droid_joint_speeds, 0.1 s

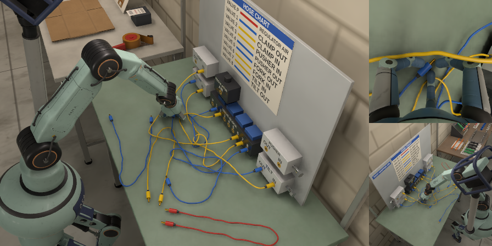R joints -33 31 104 46 21 -27, 418 388 7, 12 48 -87, 94 23 25, 23, tips 0 -21 132, 17 10 132, -15 10 131. Torso joints 221. Base. Camera 447 -811 1105, 1 72 -70, 100 -2 0

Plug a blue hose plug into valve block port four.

[0.00, 0.00, 0.00, -0.01, 0.00, 0.01, 0.75, 0.000, 0.022, 0.000, 0.000, 0.000, 0.000, -0.019, 0.011, -0.003, 0.000, 0.000, 0.000, 0.00]
